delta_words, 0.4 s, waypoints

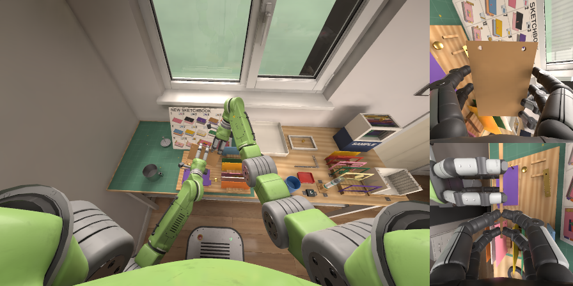R 5 650 410, -33 86 -38, 5 42 91, 0, tips 18 -7 145, 18 7 145, -18 7 146, -18 -7 145. L -76 676 397, 5 43 90, 33 -86 39, 104, tips 18 60 147, 18 -60 146, -18 -60 147, -18 60 146. Base. Head 2 55. Camera 885, 0 82 58, 100 0 0

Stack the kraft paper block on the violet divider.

R right 0 tipaway 0 open 6t500496500i500505500m500505500r500495500 L right 0 close 17t500496501i500510501m500509501r500488501 B500500500
